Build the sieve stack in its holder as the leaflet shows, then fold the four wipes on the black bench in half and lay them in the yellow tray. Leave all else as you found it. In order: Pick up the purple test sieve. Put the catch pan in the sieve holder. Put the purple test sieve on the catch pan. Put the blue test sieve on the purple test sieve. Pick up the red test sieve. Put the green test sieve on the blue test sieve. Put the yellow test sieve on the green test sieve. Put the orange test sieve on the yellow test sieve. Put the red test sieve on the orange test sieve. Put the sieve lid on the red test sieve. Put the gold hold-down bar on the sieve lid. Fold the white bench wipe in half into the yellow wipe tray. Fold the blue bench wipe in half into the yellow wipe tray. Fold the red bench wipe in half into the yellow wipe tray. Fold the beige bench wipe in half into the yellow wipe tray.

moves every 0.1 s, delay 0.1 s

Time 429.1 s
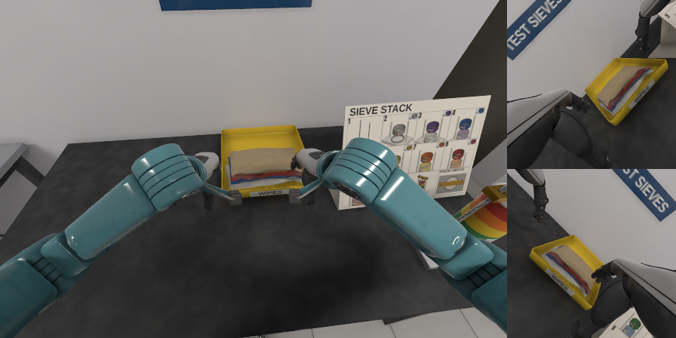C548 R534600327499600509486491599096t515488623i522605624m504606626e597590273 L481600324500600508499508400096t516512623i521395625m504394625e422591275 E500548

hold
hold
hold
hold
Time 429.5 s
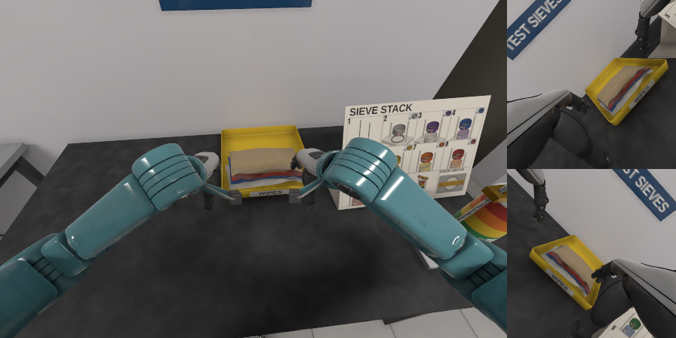C548 R534600327499600509486491599096t515488623i522605624m504606626e596590273 L482600324500600508499508400096t516512623i521395625m504394625e422591275 E500548

hold
hold
hold
hold
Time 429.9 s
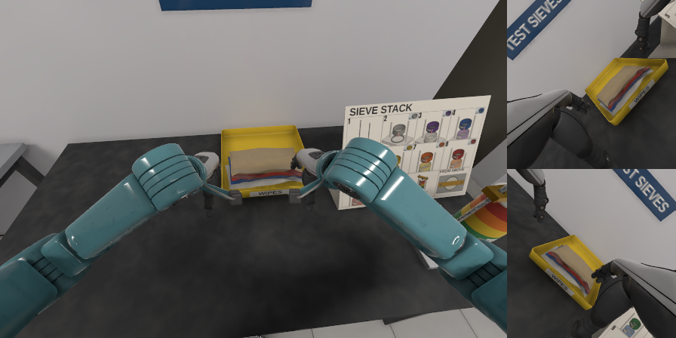C548 R534600327499600509486491599096t515488623i522605624m504606626e596590273 L482600324500600508499508400096t516512623i521395625m504394625e422591275 E500548

done
